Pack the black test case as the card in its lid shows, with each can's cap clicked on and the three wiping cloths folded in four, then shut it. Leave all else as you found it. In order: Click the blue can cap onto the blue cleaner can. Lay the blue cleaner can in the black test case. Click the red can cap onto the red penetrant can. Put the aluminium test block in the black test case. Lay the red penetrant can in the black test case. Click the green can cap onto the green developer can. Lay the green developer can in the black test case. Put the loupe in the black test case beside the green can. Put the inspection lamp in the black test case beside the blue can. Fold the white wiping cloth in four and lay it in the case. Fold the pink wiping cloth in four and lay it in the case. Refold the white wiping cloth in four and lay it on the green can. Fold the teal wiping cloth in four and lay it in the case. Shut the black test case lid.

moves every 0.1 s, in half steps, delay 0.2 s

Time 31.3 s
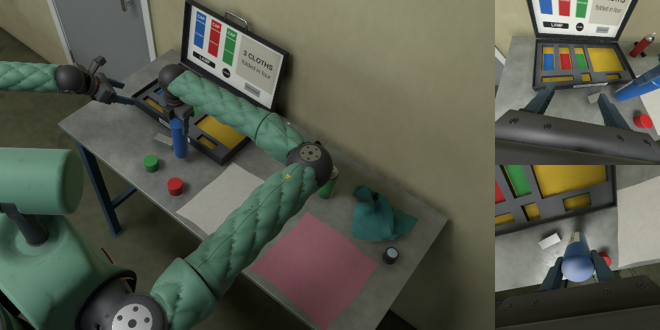C552 R454786507500600500578500437050e547724421 L411779536565562544555501417080e256720479

R514448515 L557498482515490481500
R521454522 L557498482515492481500
R525462529 L556496483515492481500
R530472535 L557496485516490479500
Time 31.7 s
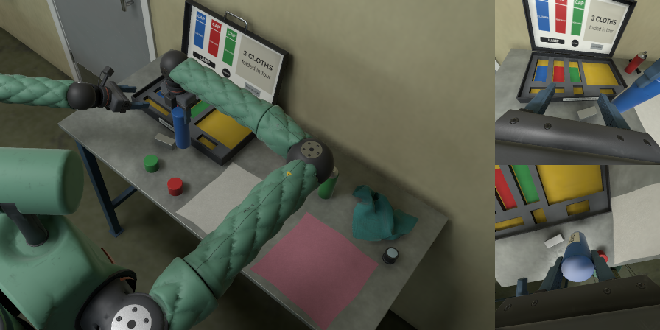C552 R457776511500600500578500437050e547720421 L423780533570547554561501421080e261734488

R531478536e486494511 L561496483516490479500
R533484538 L567498484516490482500
R533484538 L575500484516488485500
R534486539 L580502485516488485500e592624548
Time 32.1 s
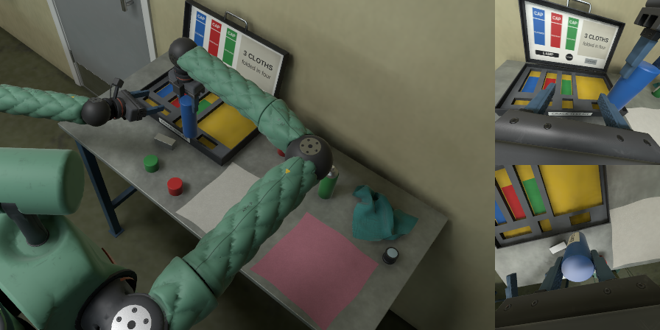C552 R463771519500600500578500437050e545718422 L436780530571530564567500425080e272752497

R534486539 L580502485517488484500e596622538
R531486536 L578498487517490484500e595614528
R529486536 L577500485516490485500e600612521
R527486535 L570500486515490486500e594600513
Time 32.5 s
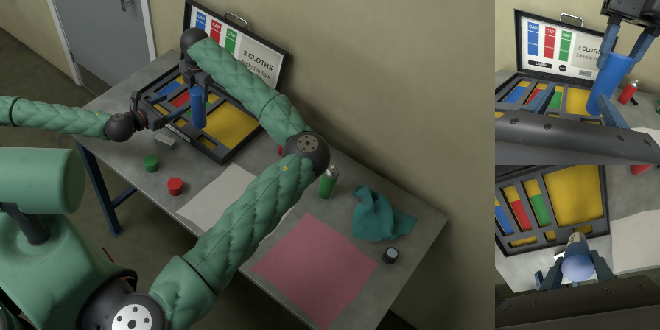C552 R471770528500600500578500437050e543717423 L453780528568514572573501431080e291777505

R526486530500502500500 L561500486513492488500e585584505
R521488522 L547500489510494490500e565562502
R512490513 L533500491507496493500
R505492506 L516498493
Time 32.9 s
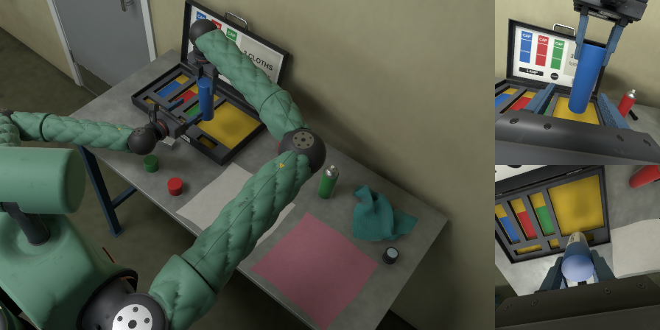C552 R476768535500600500577500436050e541717425 L466781526564502577577500436080e308795507

R501494499
hold
hold
L506496503
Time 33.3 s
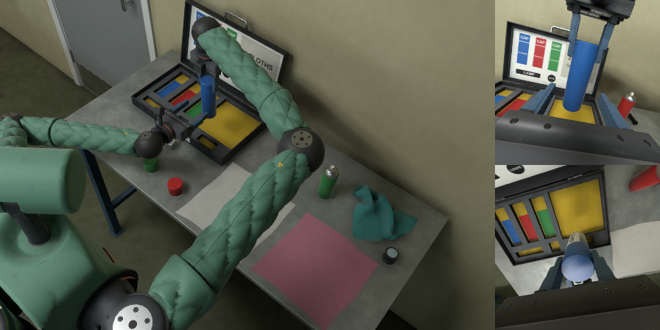C552 R477767536500600500577500436050e540717426 L468781525563500577577500437080e311797507

L511496512501498501500
L516498517
L521498522
L526496528
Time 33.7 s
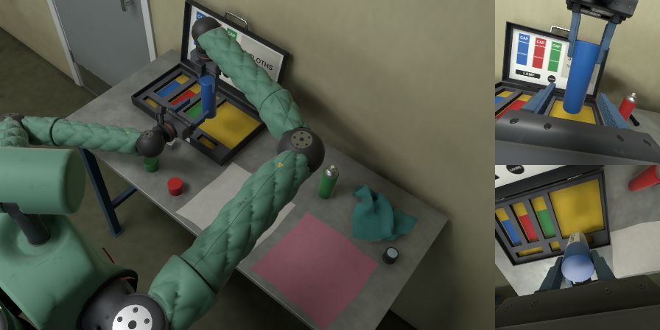C552 R477768536500600500577500436050e540717426 L470781528563500578578501437080e313798507

L529494531e527500511
L529494531
L523496525
L516498517
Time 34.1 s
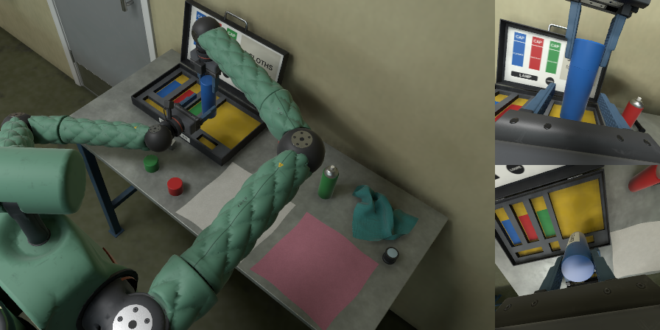C552 R477767536500600500577500436050e540717426 L475781535563500578578501437080e318798509

L511496512
L507496504
hold
hold
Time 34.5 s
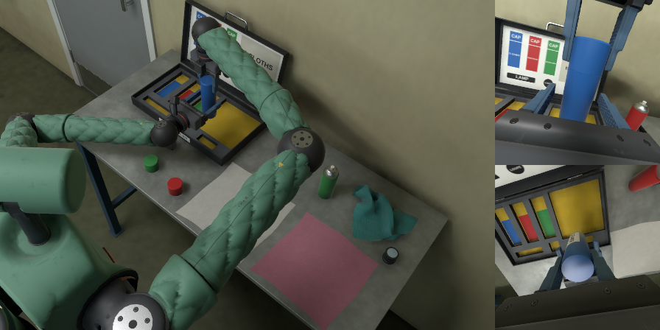C552 R477767536500600500577500436050e540717426 L478781538563500578578500437080e320799510

hold
L500496497500500500492
hold
L500496497500500500492
hold
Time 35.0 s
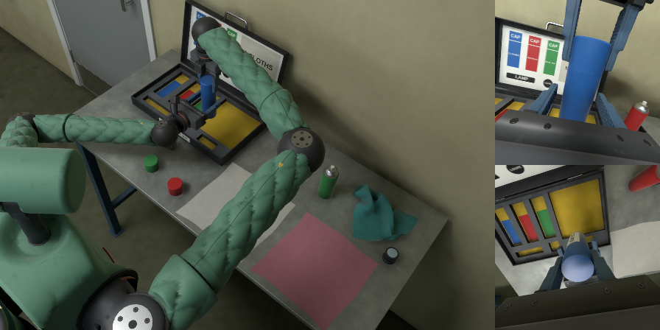C552 R477767536500600500577500436050e540717426 L478781538563500578578500437072e320799510

L500496497500500500492
hold
L500496497500500500492
hold
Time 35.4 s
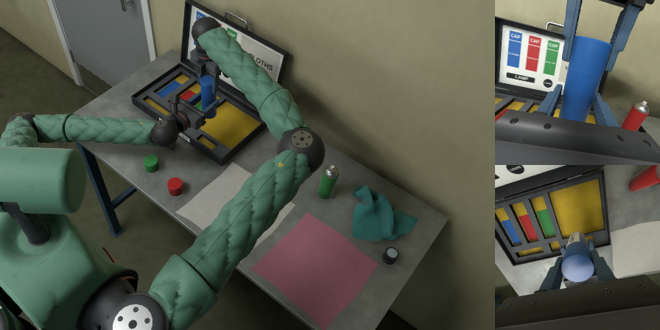C552 R477767536500600500577500436050e540717426 L478781538563500578578500437056e320799510

L500498497500500500492
hold
hold
hold
R500496497501500499531
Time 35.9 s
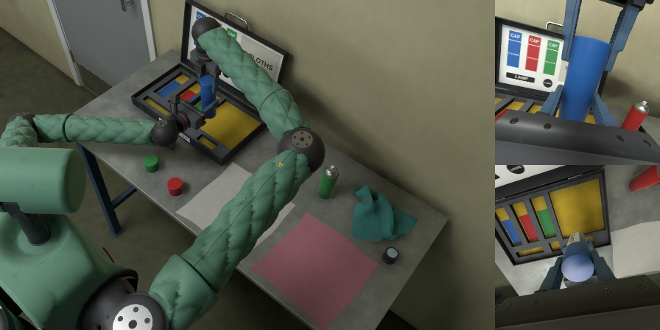C552 R477768536499600500577500436050e540717426 L478781538563500578578500437051e320799510

hold
hold
hold
hold
hold
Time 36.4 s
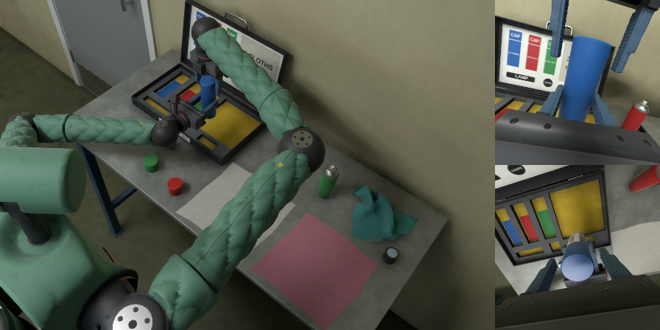C552 R477768536500600500577500436081e540717426 L478781538563500578578500437051e320799510

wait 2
R500490494
R500478494
R500466497
R500456497
R500452497
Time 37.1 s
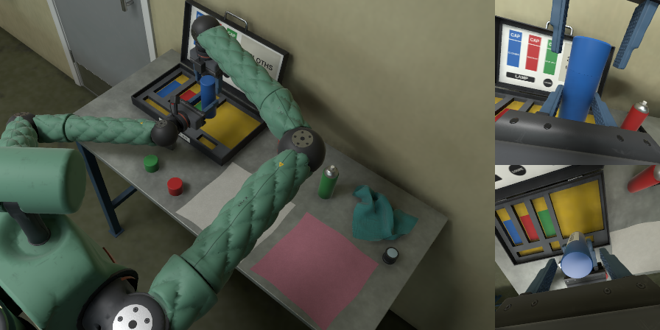C552 R477764536500600501577500436081e540715425 L478781538563500578578500437051e320799510

R502452496
R500464497e483488511
R500480497
hold
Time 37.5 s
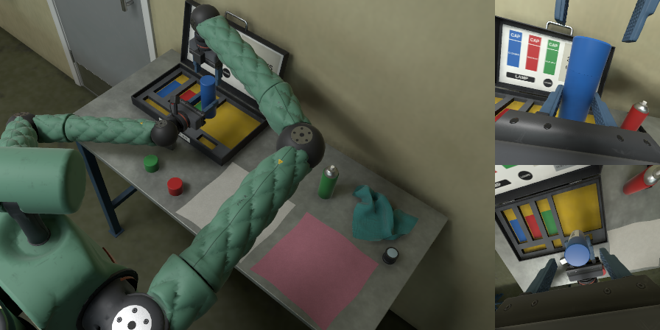C552 R477756536500600500577500436081e539711425 L478781538563500578578500437051e320799510

hold
R503498486 L494496503497500503500
R506496475 L487498510494500505500
R511496462 L478498518490500510500e483468508
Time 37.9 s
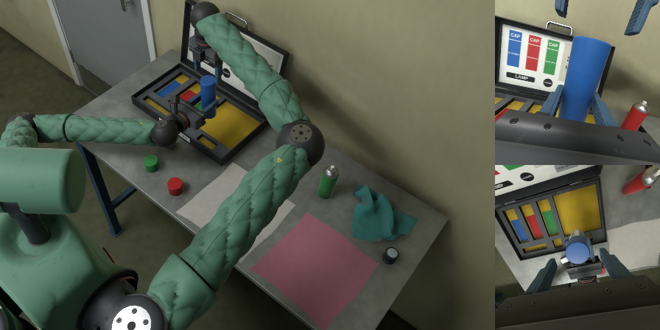C552 R477755535500600500577500436081e540710425 L478782539563502578578500437051e320799510

R514496451 L474498525487500512500e476458512
R520494440 L467500532481500515500e470450512
R520494434 L464504534480500516500e469450510
R520494431 L459502538478500518500e467446509
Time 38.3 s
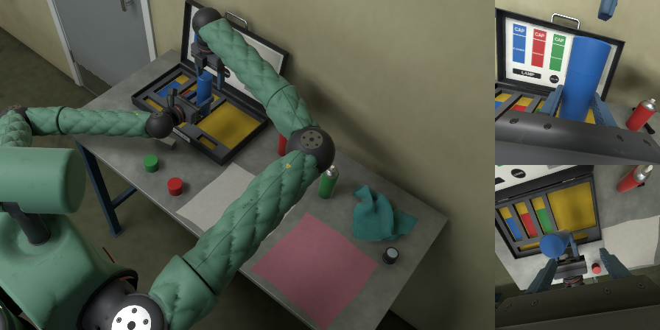C552 R480755526500600501577500436081e547710418 L472783544562515577578500437051e314790512

R520496431 L459504538478500518500e470450506
R520496431 L459502538478500518500e474454505
R516500430 L459502538478500518500e477454505
R506504431 L461502537478500518500
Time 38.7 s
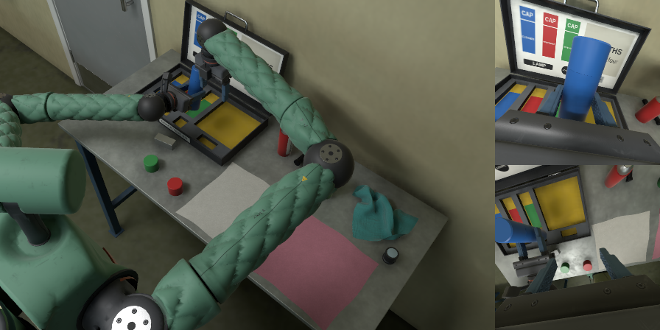C552 R484754512500600501577500436081e557710408 L464784553559535573578500437051e306779513

R495508431 L461504537478500518500
R481514436 L465508536478500518500
R471520440 L466508537478500518500
R463522447e501514501 L471508533478500518500
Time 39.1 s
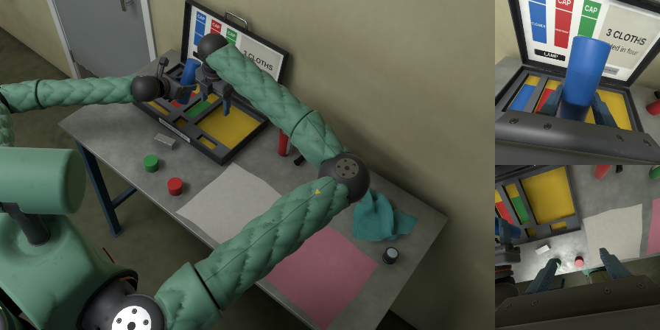C552 R483757498500600501577501436081e563711400 L456786561553553566577500437051e301770514

R459524448e500510503 L474508533478498518500
R458522449e498510504 L478510532478498518500
R458524449499500501500 L481512532477500519500
R458524449 L481512532477500519500
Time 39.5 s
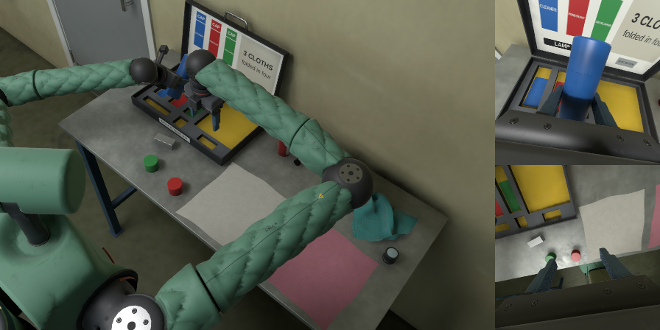C552 R475762488500600501577500436081e565712399 L450789569545570556578500437051e302766515

R458524449 L481512532478500518500
R458528452 L479510531478500518500
R457532455 L478510532478500518500e535496517
R459540462 L479510533478500518500
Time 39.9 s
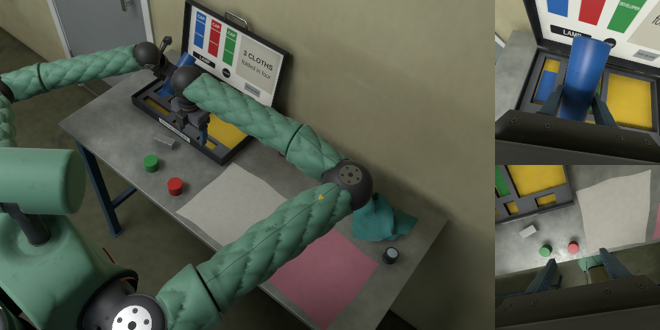C552 R466768478500600500577500436081e565715399 L446793577535583543578500437051e307765518

R463548472 L481510532480500519500
R466556485 L479512531480500519500
R472558494e482534528 L481510529478500518500
R473562498500498500500 L478508532478498518500
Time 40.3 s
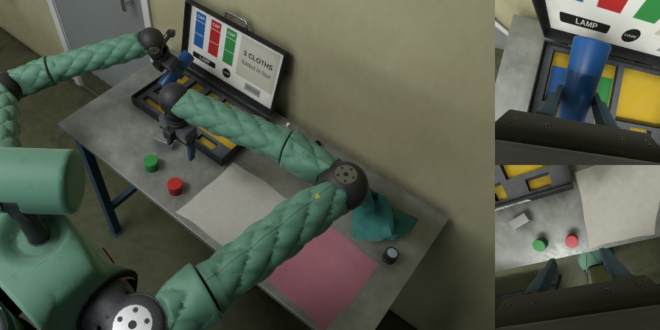C552 R458779473500600500577500436081e563720403 L441796584523593528577500437051e313764521

R477558499 L481508529480498516500
R477564499 L481510526478500518500
R483564500 L482512525480500519500
R489564500 L484516524481500518500
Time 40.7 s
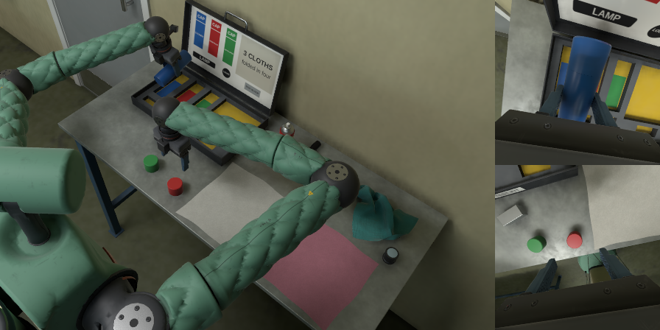C552 R453793473500600500578500437081e560727408 L437799591511599512578500437051e321764524

R493566498e491546514 L485524522484500515500
R496558498e493536510 L488540517490500510500
R499550496500500500500 L493556510
R499540496 L494554503
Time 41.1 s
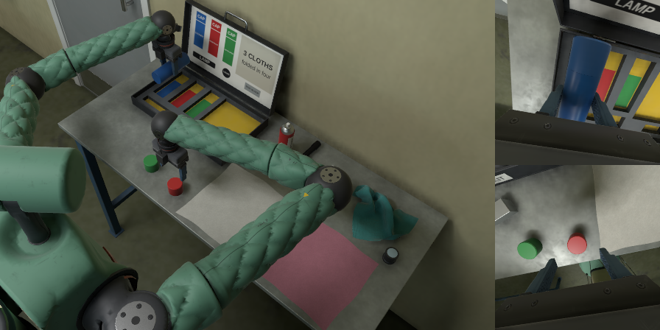C552 R451806474500600500578500437081e558734410 L434806596500600501578500437051e329764526

R500522497 L499532501
R500510494 L500514497
R502502496
R500498497
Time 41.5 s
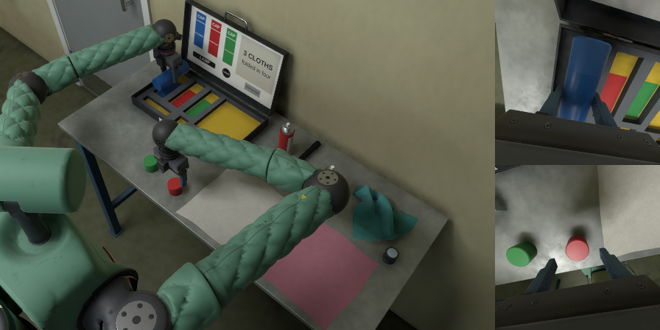C552 R451813474500600500578500437081e558738410 L434815597500600500577501437051e329768525

L500494497
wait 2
R500500497 L500496497
R500506497 L500500497
R500514497 L502504496
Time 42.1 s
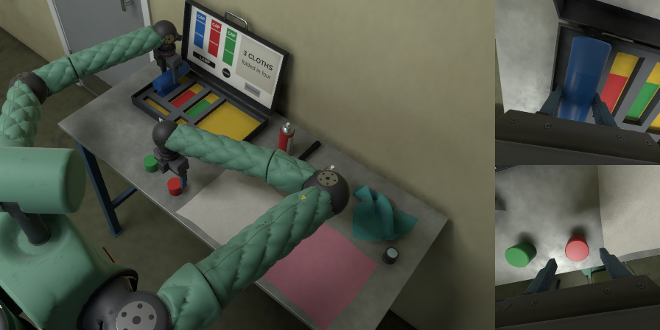C552 R451813474500600500578500437081e558739410 L434815597500600501578501437051e329768525

R500520497 L502506496e516506502
R501524499 L500508497e516506502
R500526500 L497508497499500499500e517506503
R499530499 L499512496
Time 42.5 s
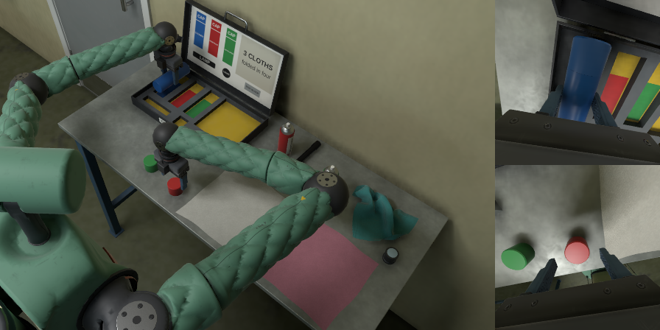C552 R451817474500600500578500437081e558741411 L434817597500600501577501437051e329768525

R499528499 L500512497
R499526499 L502510496
R501522499 L500508497
R500516497 L499506496
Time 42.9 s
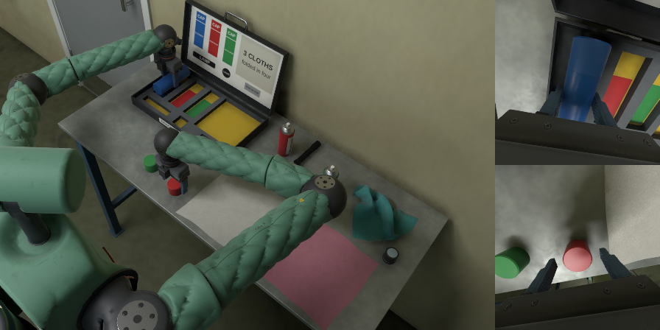C552 R451823474500600500578500437081e557745411 L434821597500600500577500437051e329769524

R500510497501502501500 L499502496
hold
hold
hold
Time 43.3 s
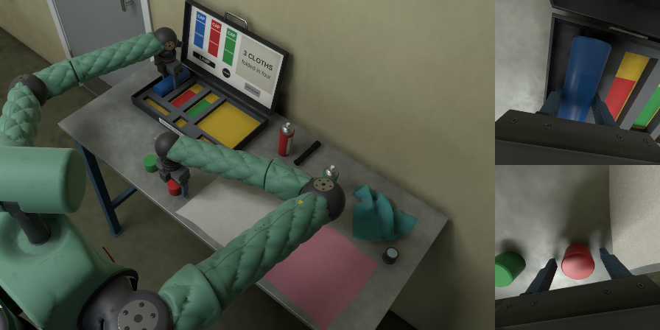C552 R451827474500600500577500436081e557748411 L434823597500600500577500437051e329770524

hold
hold
hold
L500492497
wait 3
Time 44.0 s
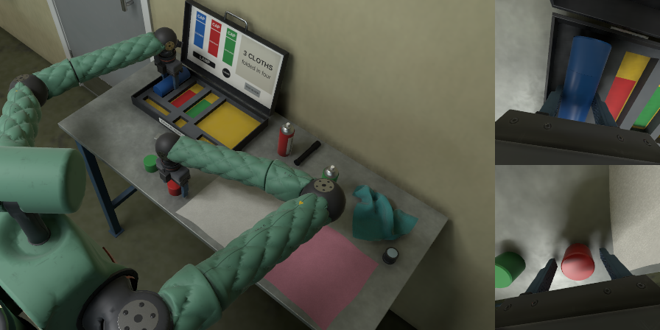C552 R451827474500600500577500436081e557748411 L434822597500600500577500437051e329770524

R500498497500500500493 L500496497500500500510
L500496497500500500509
hold
R499496499500500500493
hold
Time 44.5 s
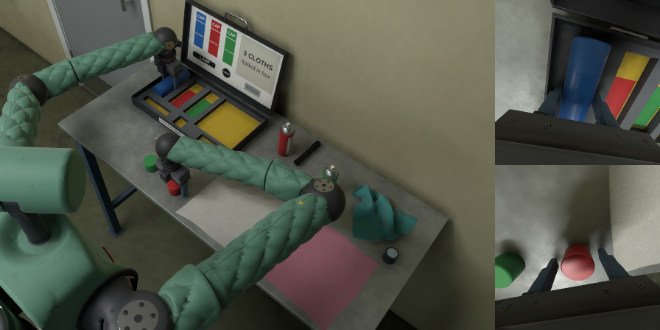C552 R451827474500600500577500436074e557748411 L434822597500600500577500437061e329770524

R500498497500500500493 L500496497
hold
R500498497500500500493
hold
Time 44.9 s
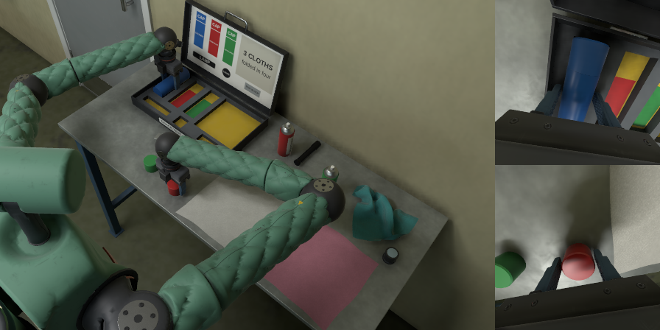C552 R451827474500600500577500436060e557748411 L434822597500600500577500437060e329770524

R500496497500500500493
hold
R500496497500500500493
hold
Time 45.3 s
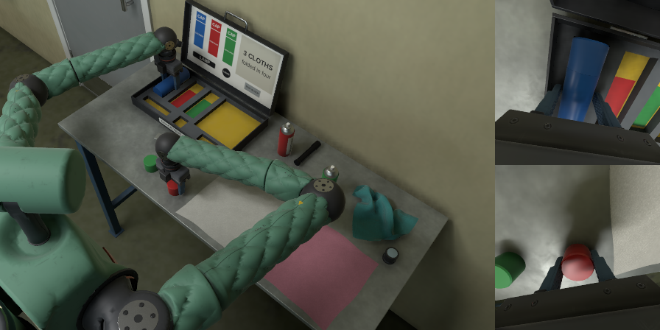C552 R451827474500600500577500436048e557748411 L434822597500600500577500437060e329770524

hold
hold
R500498497501500499493
R500498497501500499504
hold
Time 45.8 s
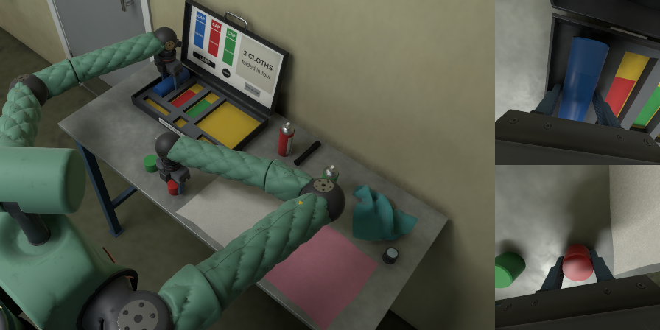C552 R451827474500600500577500436046e557748411 L434822597500600500577500437060e329770524

hold
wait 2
R500482497 L500484497
R500464497e500480503 L500472497
R500444497 L500456497
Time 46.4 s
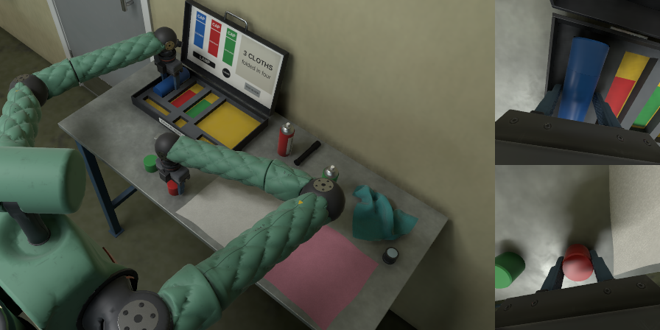C552 R451826474500600500577500436046e557747411 L434822597500600500577500437060e329770524

R503428497 L500446494
R513412502 L500434489
R527410508e515456486 L501432477
R550426518 L501444458500496500500
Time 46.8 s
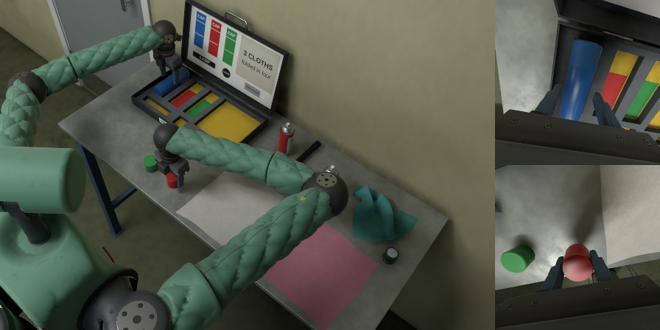C552 R452812475500600500577500436046e559738410 L433811596500600500578500437060e328766525

R573444528 L502460438500494500500
R585458532 L501478428500494500500
R591462535e527484464 L501486425500494500500
R589468537e522486468 L501490425500492500500e485504495
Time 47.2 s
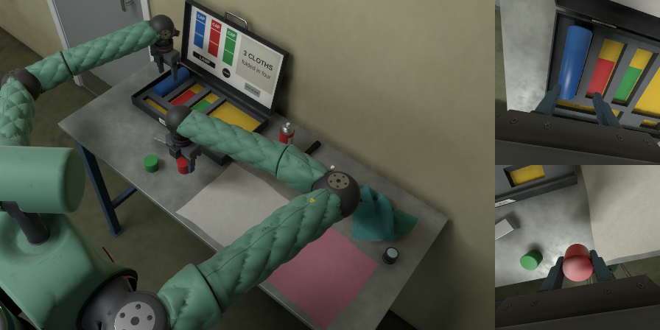C552 R465799480500600500577500436046e564731402 L434803585500600500580500439060e323764524

R589466537e519490471 L499490424500492500500e485498495
R591464535e516494476 L499486424500494500500
R591468535e515496478 L501492422499494501500
R591468535e512492481 L502490424499494501500
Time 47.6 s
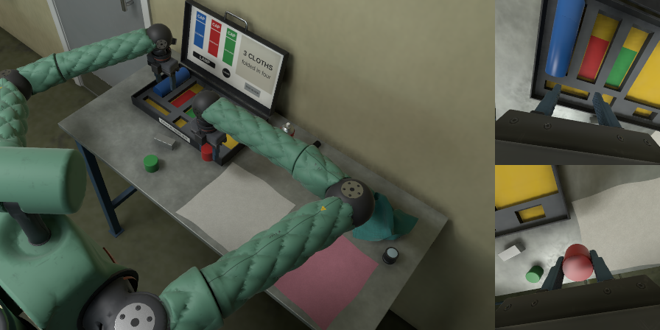C552 R485792488500600500577500436046e570727395 L434802569500600501583500444060e317763522

R590470534e507498487 L502494424499494499500
R592464537e507498487 L501490422499494499500
R588468538e503496494 L499490424500494500500
R591472541e499496501 L501492422500494500500
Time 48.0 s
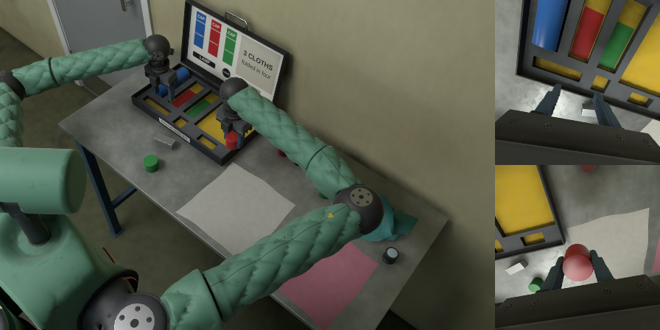C552 R504786496500600500577500436046e573725390 L434801554500600501585500447060e313763520

R591478544e496498507 L502494424500492500500
R588488546 L506502425499492501500
R588494552 L508510424499492501500
R588498555 L511518427497492500500
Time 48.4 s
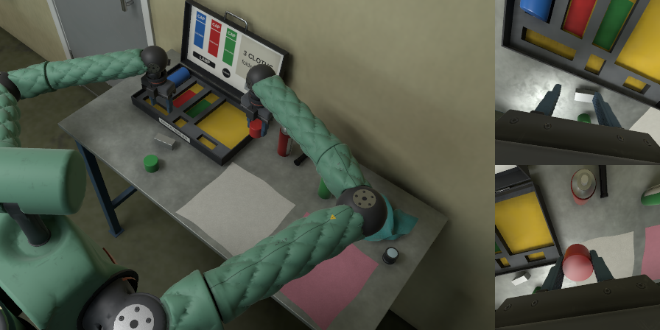C552 R522782506500600499577500436046e573724389 L434800538500600501588500452060e311764520

R582500552e479514536 L510524435499492499500
R572502547e476508539 L508536454
R561508539 L504544472
R538518522501498499500 L500538489
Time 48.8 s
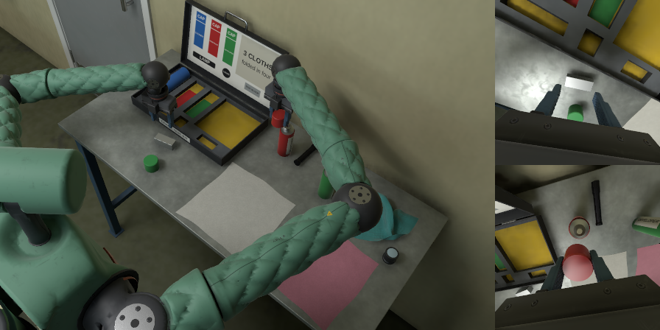C552 R540783517499600499577500436046e570725393 L436806525500600500590500456060e311767519

R515524508 L500526494
R501516499 L500512497
L500502497
R499498496501500501500
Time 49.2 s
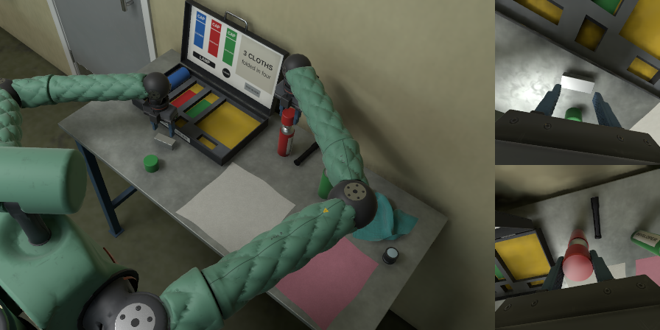C552 R545787520500600500578500437046e570728395 L436813524500600500590500456060e311770518

hold
hold
hold
L501498499
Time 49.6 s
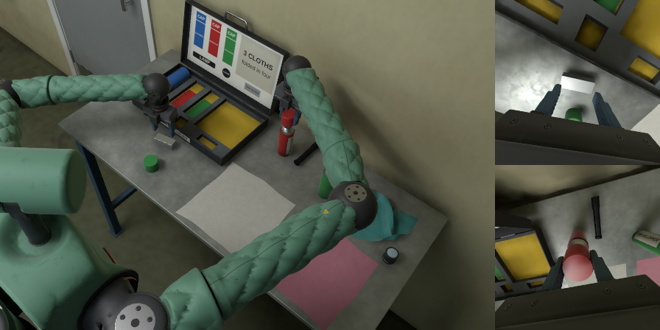C552 R545787520499600500578501437046e570728395 L436813524500600500590500456060e310770518

L501498499
R500496497
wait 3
R500500497 L500500497501500501538
R500506497 L500502497
R502512496 L500506497
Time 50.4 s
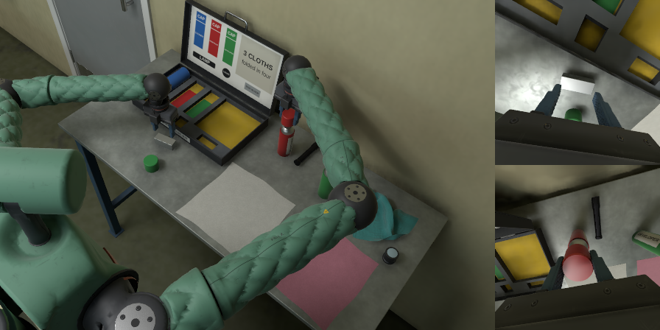C552 R545787520499600500578501437046e570728395 L436813525500600500590500456060e311770518

R502516496500502497500 L500510497
R502518496 L500514497
R500520497500500500500 L497514497
R502520496 L497512497
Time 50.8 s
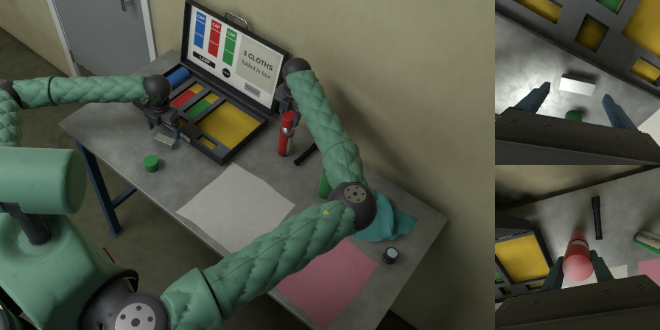C552 R545791520500600500577500436047e570730395 L436816524500600500590500456098e311771518

R500516497500500500504e490516515 L500512497
R500512497e490512515 L500508497
R500508497500500500504e490510515 L500504497
hold
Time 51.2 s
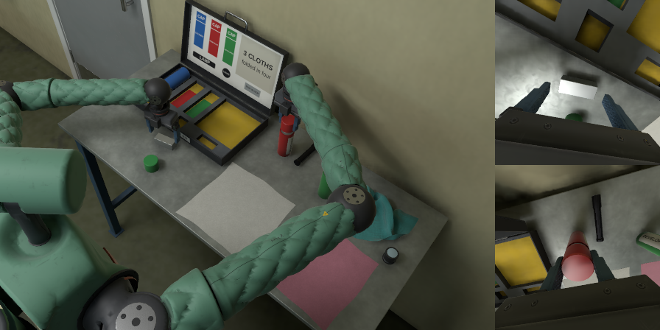C552 R545795520500600500577500437049e570732395 L436819524500600500590500456098e310772517

hold
hold
hold
R500496497500500500504
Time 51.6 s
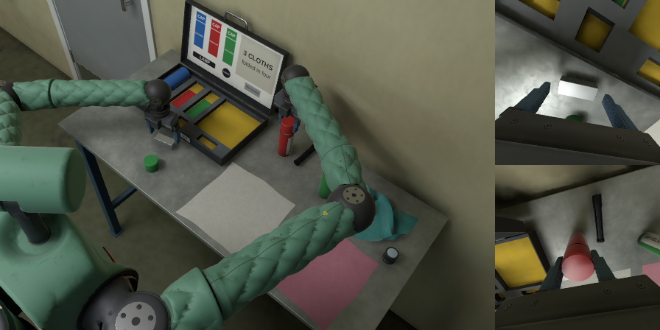C552 R545796520500600500577500437049e570732395 L436820524500600500590500456098e310771517

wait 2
R499500496 L500500497
R499504496 L500504497
R500506497 L500506497
R500504497 L500506497
R500504497 L500506497
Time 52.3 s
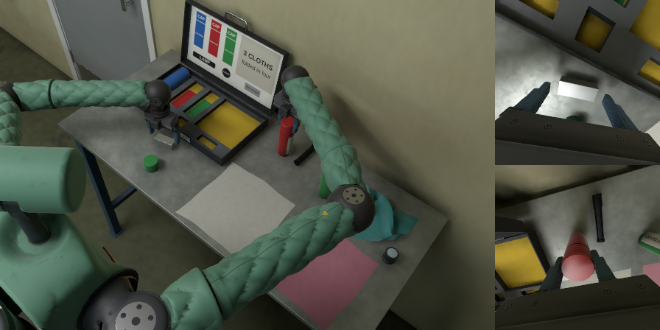C552 R545797520500600500577500437050e570732395 L436821524500600500590500456098e310772517

R500508497 L500506497
R500510497 L500506497
R500514497 L501506499
R500518497 L501506499
